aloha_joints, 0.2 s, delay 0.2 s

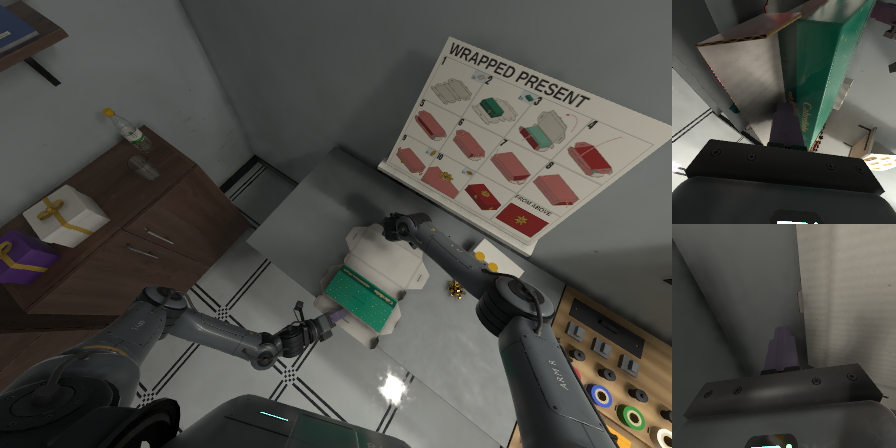R joints 54 15 -91 55 -36 -41 42, 607 -127 36, 46 -12 -88, -82 32 -47, 0. L joints 21 33 -112 94 41 -18 -56, 239 -2 14, 54 -63 -56, 36 -43 83, 0. Torso joints 582. Base. Camera 216 14 890, 37 9 -92, 24 -97 0
[0.360, 0.575, -1.953, 1.634, 0.716, -0.308, -0.972, 0.00, 0.943, 0.260, -1.583, 0.964, -0.634, -0.723, 0.734, 0.00, 0.582, 0.000, 0.000, 0.000]

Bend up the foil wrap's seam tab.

[0.359, 0.570, -1.951, 1.622, 0.707, -0.318, -0.967, 0.00, 0.937, 0.327, -1.606, 1.035, -0.664, -0.757, 0.780, 0.00, 0.582, 0.000, 0.000, 0.000]
